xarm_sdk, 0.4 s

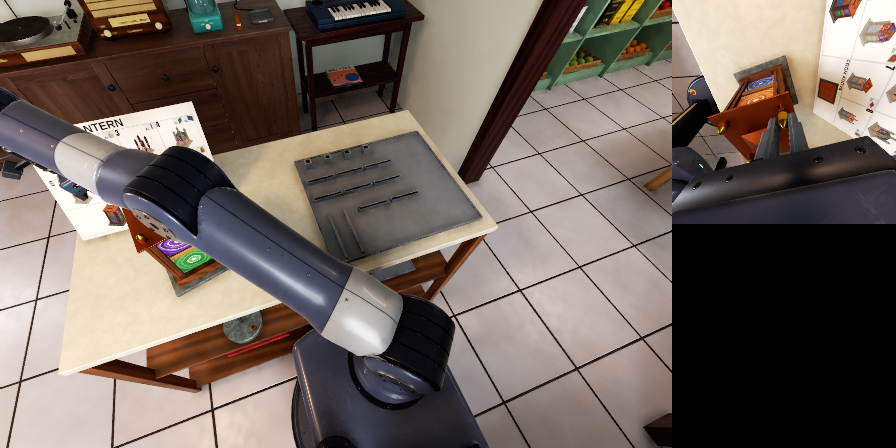R 532 433 260, 6 -20 -98, 97 24 1, 15. Base. Camera 8 132 757, 52 -18 -84, -33 -94 0
arm.set_servo_cartesian([531.9, 433.4, 259.5, 179.7, 12.0, 104.1])
arm.set_gripper_position(116)
base.move(0.0, 0.0, 0.0)

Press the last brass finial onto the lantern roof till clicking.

arm.set_servo_cartesian([529.3, 433.2, 243.4, 179.8, 12.0, 105.1])
arm.set_gripper_position(0)
